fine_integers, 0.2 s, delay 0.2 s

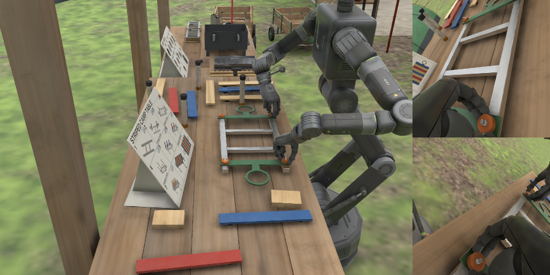R 256 10 850, 0 0 -100, -34 94 0, 24, tips 14 25 125, 24 64 126, 6 65 125, -10 43 56, -22 42 51. L 254 391 850, 0 0 -100, -65 76 0, 24, tips 14 -26 125, 23 -65 125, 7 -66 125, -10 -43 57, -22 -41 52. Base. Camera 537 1707 1717, 1 -86 -51, -100 -1 -1
25596,1049,84980,5493,-30915,-10,2428,1388,2535,12466,2361,6423,12555,621,6502,12545,-1008,4271,5586,-2187,4173,5076,25402,39086,84956,10819,-29473,-3,2449,1426,-2610,12461,2308,-6540,12544,670,-6579,12534,-986,-4262,5715,-2158,-4140,5164,0,0,0

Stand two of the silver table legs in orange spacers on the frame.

25978,450,89345,5095,-30995,-10,4309,1483,1666,12463,2364,7523,12543,622,7576,12541,-1005,4169,5905,-2195,4075,5393,27233,37766,89154,10707,-29527,17,4206,1519,-1833,12462,2306,-7537,12547,670,-7555,12541,-984,-3959,6139,-2064,-3939,5686,-6,-4,-4
